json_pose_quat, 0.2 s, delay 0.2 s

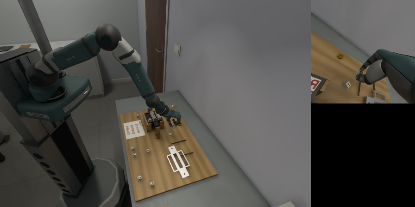R 639 185 110, 8 1 -100, 95 29 8, 6, tips 15 31 125, 16 60 125, 6 44 72. Base. Camera 667 -475 773, -17 77 -61, 98 22 1
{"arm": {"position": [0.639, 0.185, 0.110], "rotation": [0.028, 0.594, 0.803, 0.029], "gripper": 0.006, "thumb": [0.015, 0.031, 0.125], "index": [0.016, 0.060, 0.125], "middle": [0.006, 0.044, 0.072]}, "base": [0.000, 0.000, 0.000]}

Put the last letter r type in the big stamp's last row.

{"arm": {"position": [0.538, 0.206, 0.149], "rotation": [0.023, 0.557, 0.830, 0.027], "gripper": 0.000, "thumb": [0.015, 0.033, 0.124], "index": [0.016, 0.057, 0.125]}}
